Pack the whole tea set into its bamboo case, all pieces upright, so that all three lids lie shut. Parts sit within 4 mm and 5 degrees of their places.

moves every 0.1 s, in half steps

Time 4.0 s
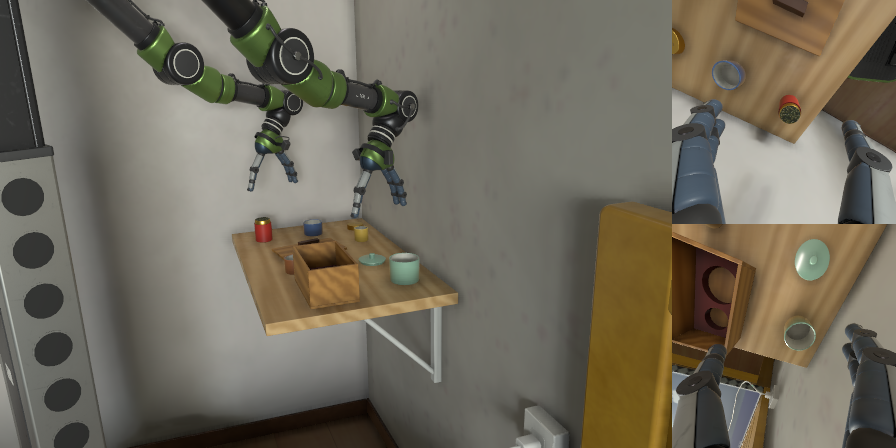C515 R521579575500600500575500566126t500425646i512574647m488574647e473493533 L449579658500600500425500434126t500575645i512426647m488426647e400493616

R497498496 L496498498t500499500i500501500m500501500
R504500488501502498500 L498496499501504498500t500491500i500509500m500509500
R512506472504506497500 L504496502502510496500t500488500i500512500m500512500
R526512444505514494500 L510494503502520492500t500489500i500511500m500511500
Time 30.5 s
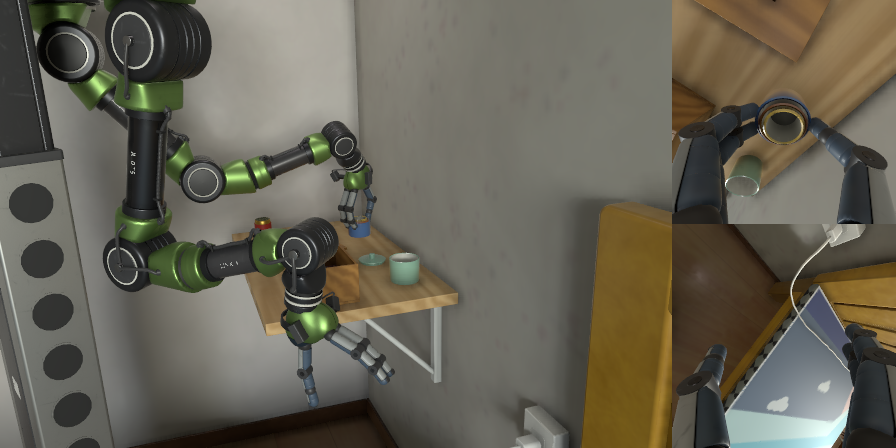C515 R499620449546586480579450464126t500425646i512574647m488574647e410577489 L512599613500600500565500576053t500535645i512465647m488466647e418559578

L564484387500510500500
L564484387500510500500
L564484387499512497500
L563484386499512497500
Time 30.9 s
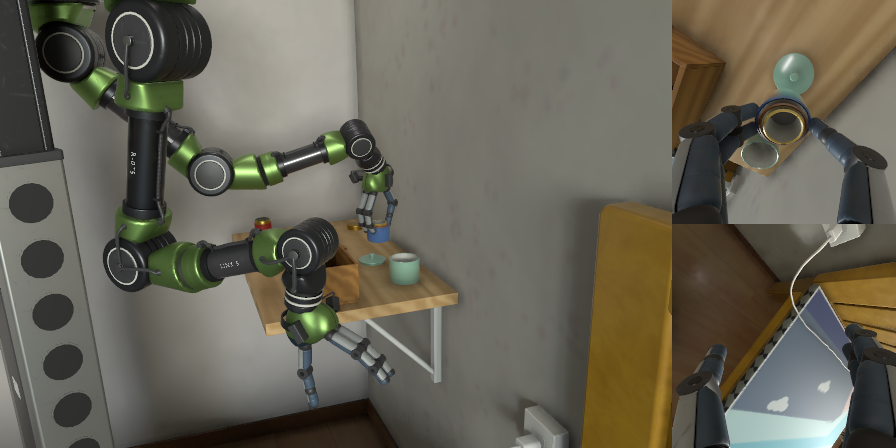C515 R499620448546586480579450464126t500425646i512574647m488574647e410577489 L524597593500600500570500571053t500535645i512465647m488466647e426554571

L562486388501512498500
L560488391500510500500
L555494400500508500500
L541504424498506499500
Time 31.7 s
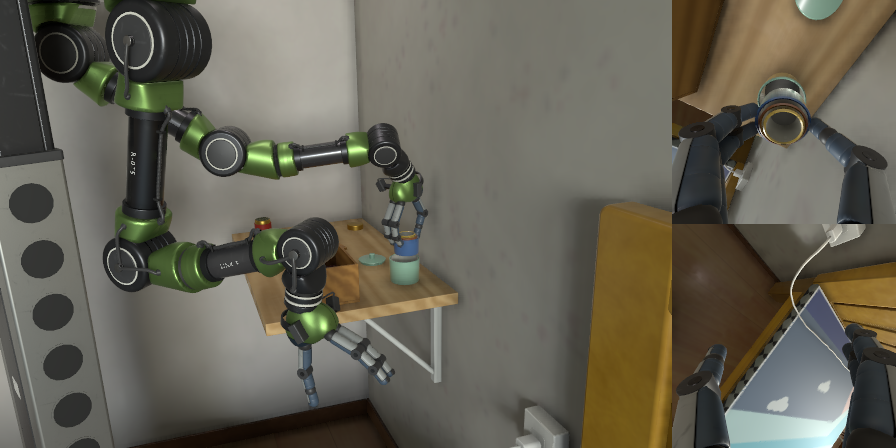C515 R499620449546586480579450464126t500425646i512574647m488574647e410577489 L537598570500600501575500566053t500535645i512465647m488466647e437541560

hold
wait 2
L495498502
hold
hold
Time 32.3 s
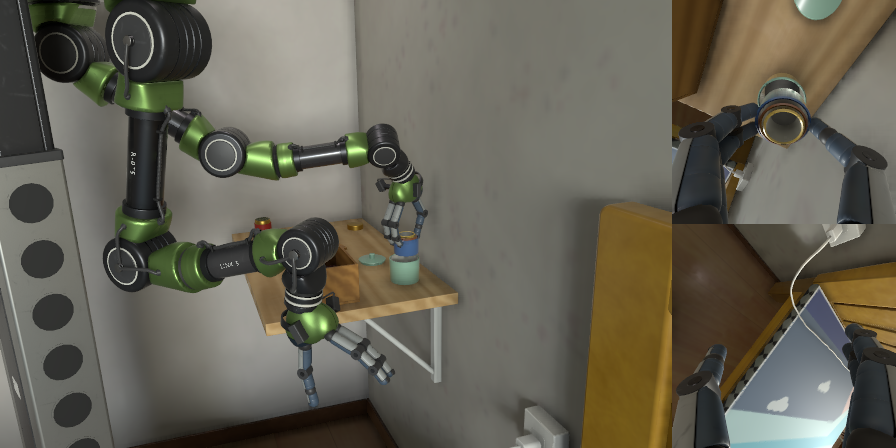C515 R499620448546586480579450464126t500425646i512574647m488574647e410577489 L537598570500600501575499566053t500535645i512465647m488466647e437541560

L497496501
hold
hold
L492508503498500499500
L487520504
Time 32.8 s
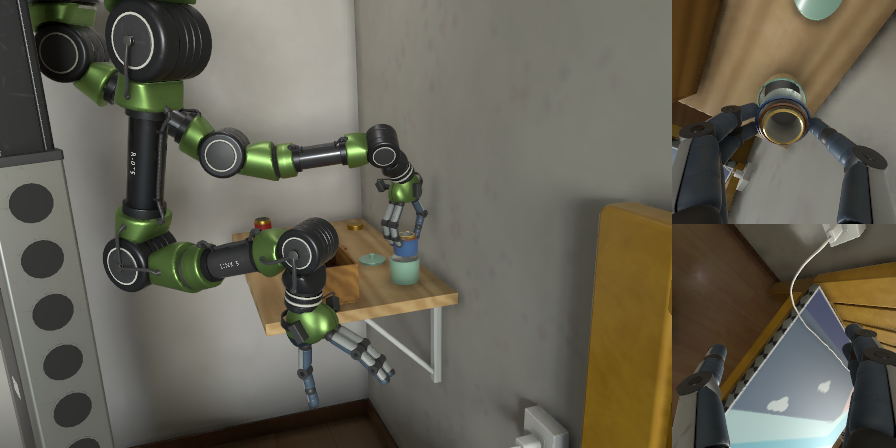C515 R499620448546586480579450464126t500425646i512574647m488574647e410577489 L536599570500600500575500566053t500535645i512465647m488466647e437542560

L487532504
L492536503
L495534502
L496530500t500493499i500506499m500505499
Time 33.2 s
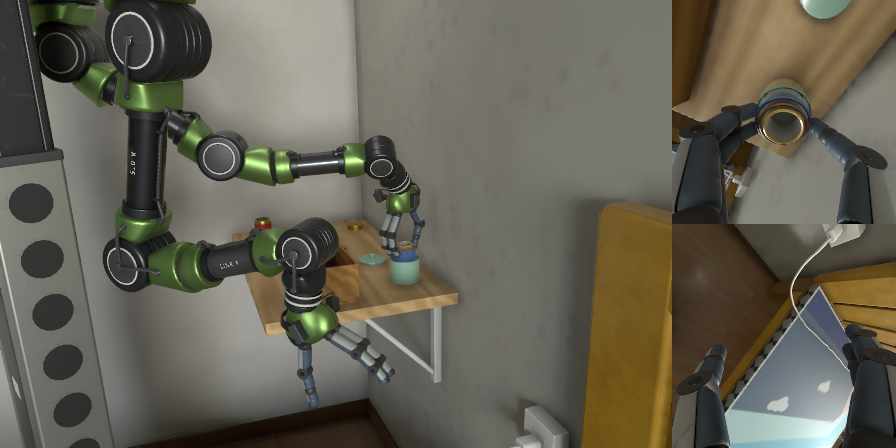C515 R499620449546586480579450464126t500425646i512574647m488574647e410577489 L535605571500600500575500566053t500535645i512465647m488466647e436543560

L496520500t500498500i500502500m500502500
L497510501t500501500i500499500m500499500
L497502501t500502500i500498500m500498500
Lt500503500i500496500m500496500
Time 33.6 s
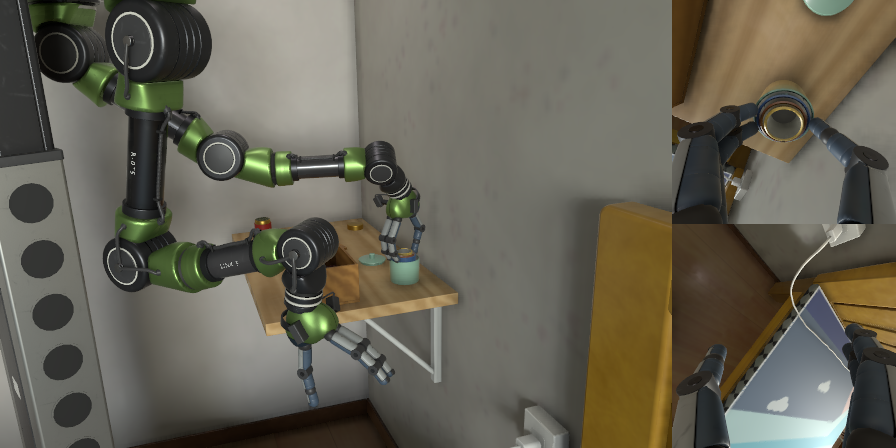C515 R499620448546586480579450464126t500425646i512574647m488574647e410577489 L535607571500600500575500566056t500537645i512464647m488464647e436543560

Lt500504500i500495500m500495500
Lt500512500i500489500m500488500
Lm500490500
hold
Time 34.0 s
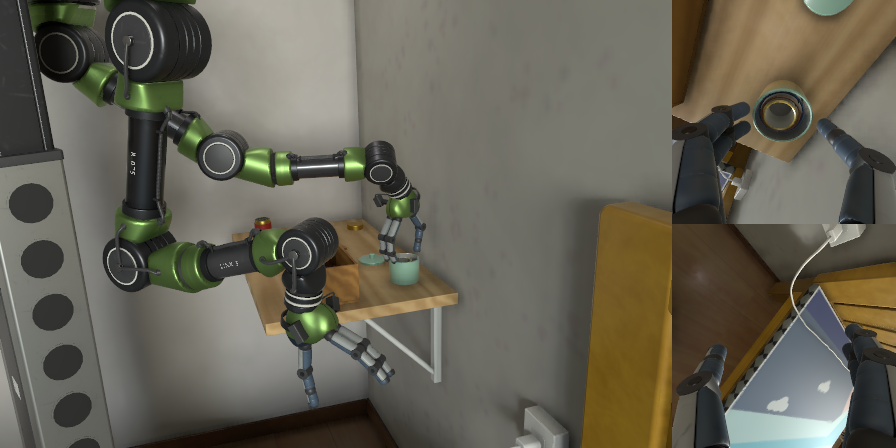C515 R499620448546586480579450464126t500425646i512574647m488574647e410577489 L535607571500600500575500566076t500547645i512454647m488454647e436543560

hold
L487496491499500502500
L476494481
L461494467
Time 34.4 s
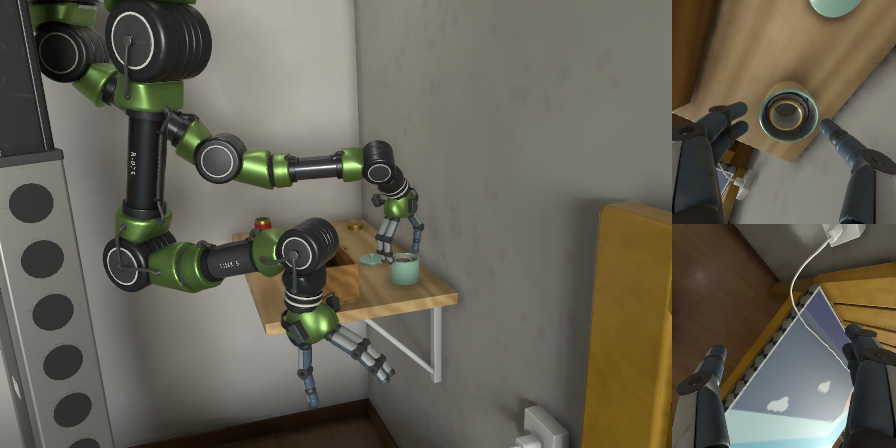C515 R499620449546586480579450464126t500425646i512574647m488574647e410577489 L533607569500600500575501566079t500549645i512452647m488452647e434545560

L454496458
L455502461
L464510470
L478520482
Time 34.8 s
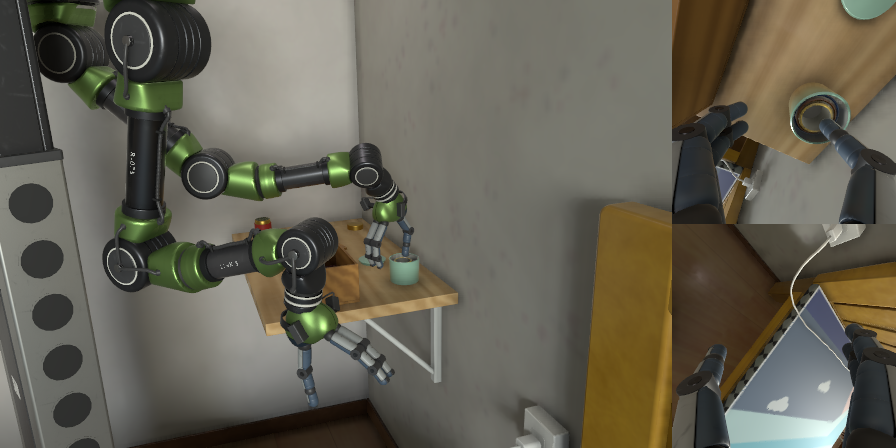C515 R499620448546586480579450464126t500425646i512574647m488574647e410577489 L526608563500600500575500566080t500549645i512452647m488452647e427552557

L489528490
L498528499
L503522504
L506514505
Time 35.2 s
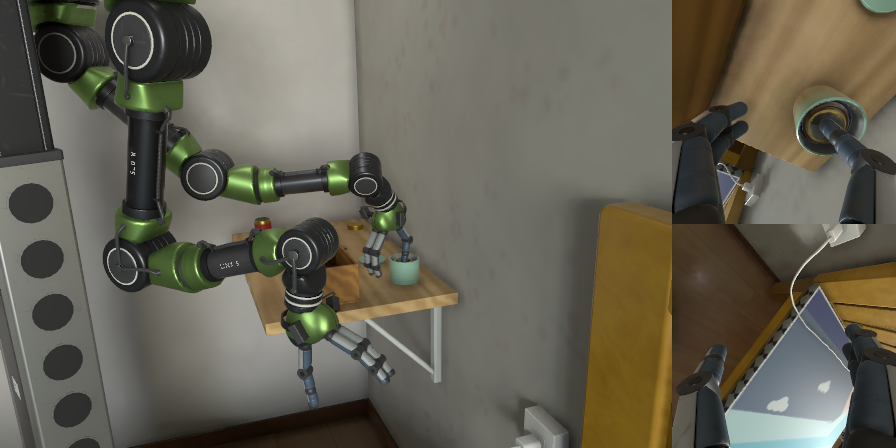C515 R499620448546586480579450464126t500425646i512574647m488574647e410577489 L526613562499600500575501566080t500549645i512452647m488452647e427553557

L508504506
hold
hold
L496488500
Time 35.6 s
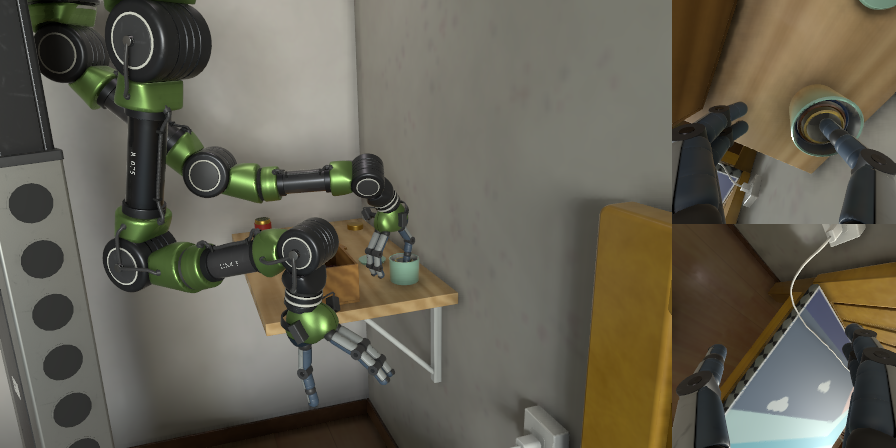C515 R499620448546586480579450464126t500425646i512574647m488574647e410577489 L527613563499600500575501566080t500549645i512452647m488452647e428551557

L492478498
L494466499
L500464504
L520472519
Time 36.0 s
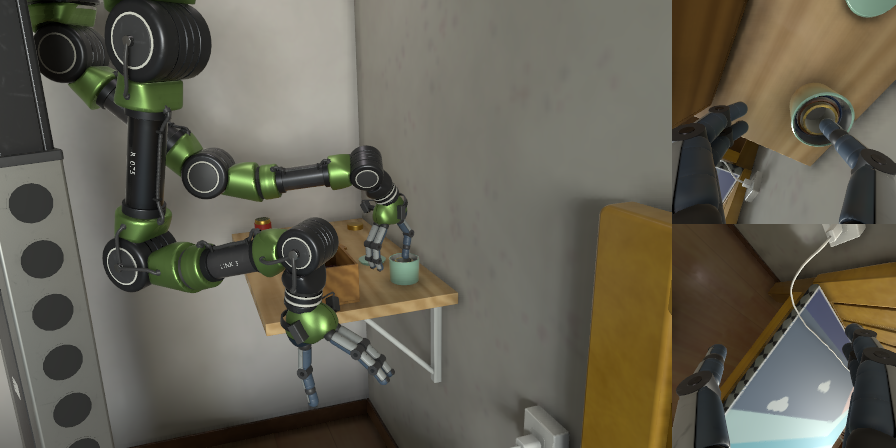C515 R499620448546586480579450464126t500425646i512574647m488574647e410577489 L527608563500600500575501566080t500549645i512452647m488452647e428552557

L536484534
L543496540
L537500537
L521500524
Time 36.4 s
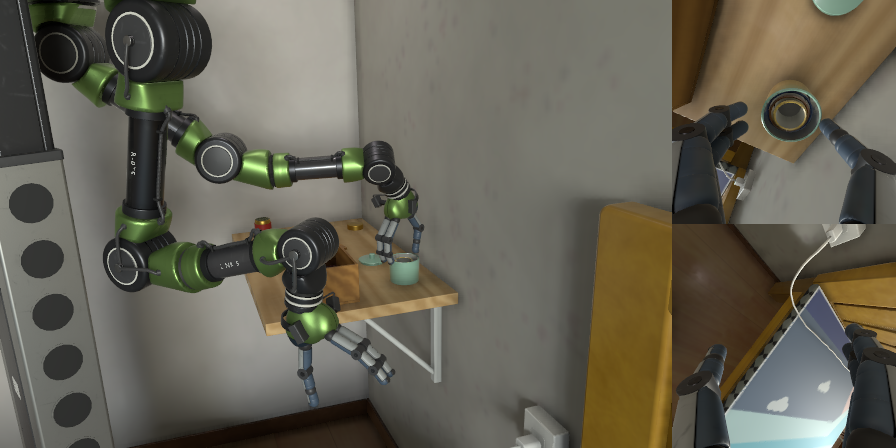C515 R500620449546586480579450464126t500425646i512574647m488574647e410577489 L534607569499600499575501566080t500549645i512452647m488452647e435544560

hold
hold
L497496501
hold
hold
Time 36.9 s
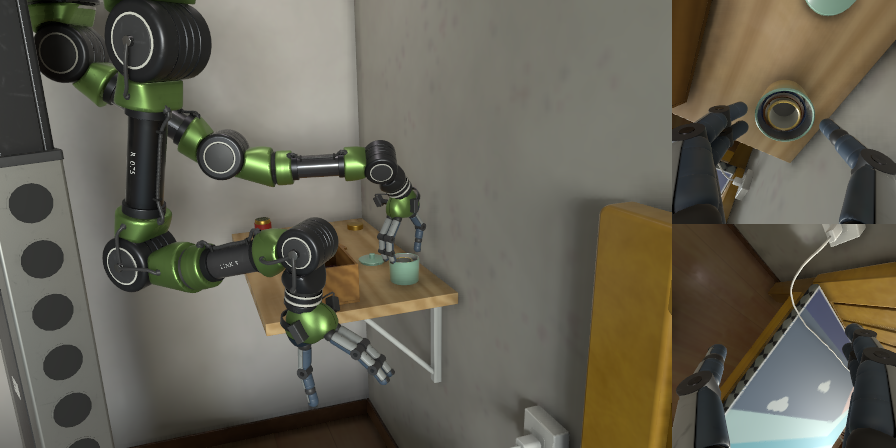C515 R499620448546586480579450464126t500425646i512574647m488574647e410577489 L535607570499600500575501566080t500549645i512452647m488452647e436543560

L498506499
L498512499
L498516499
L497516501t500495500i500504500m500504500
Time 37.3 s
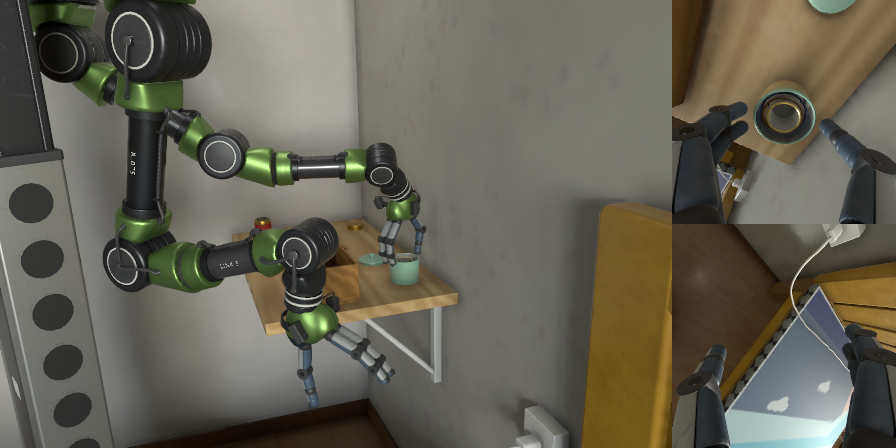C515 R499620448546586480579450464126t500425646i512574647m488574647e410577489 L535609570499600500575501566080t500549645i512452647m488452647e436542560

L497510501t500494500i500505500m500505500
L497506501
L497502501t500495500i500505500m500505500
Lt500499500i500505500m500505500
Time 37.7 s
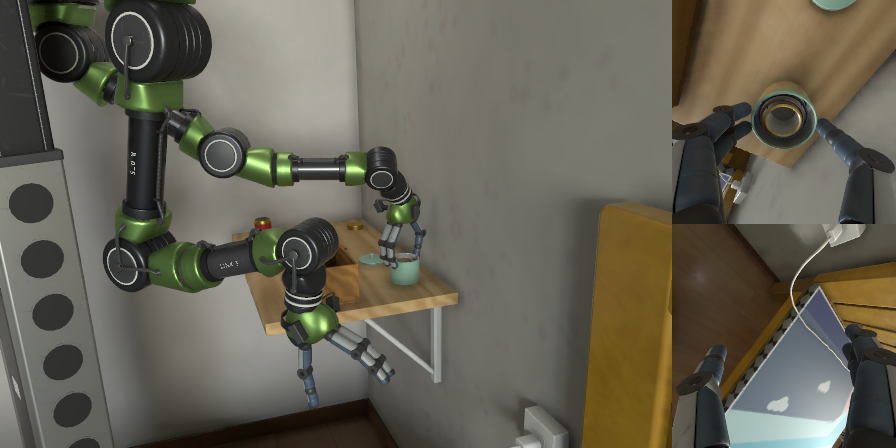C515 R499620448546586480579450464126t500425646i512574647m488574647e410577489 L535611570499600500575501566070t500544645i512457647m488457647e437542560

Li500505500m500505500
Li500505500m500500499
Lt500495500i500502500m500502500
Lt500490499i500505499m500505499
Lt500484498i500509499m500510499
Li500510499m500511499
Lt500485498i500511499m500512499
L496494500
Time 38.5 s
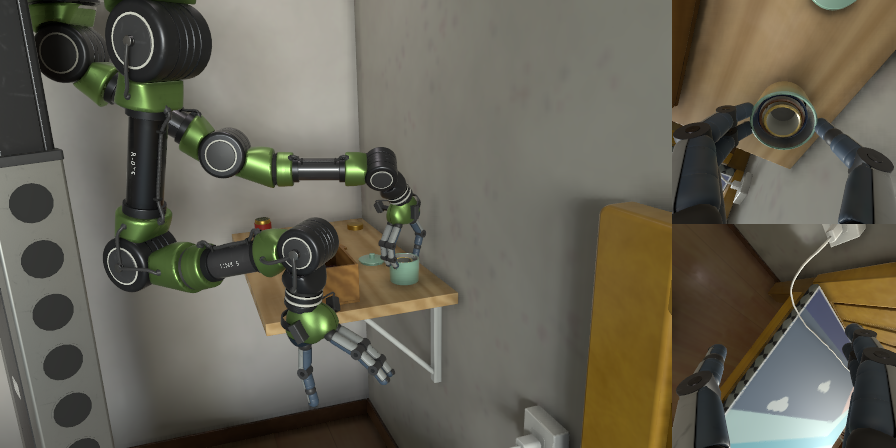C515 R499620449546586480579450464126t500425646i512574647m488574647e410577489 L535611570499600500575501566065t500541645i512460647m488460646e437542560

L496482500
L496462500
L491432500501498498500
L480408499501494498500
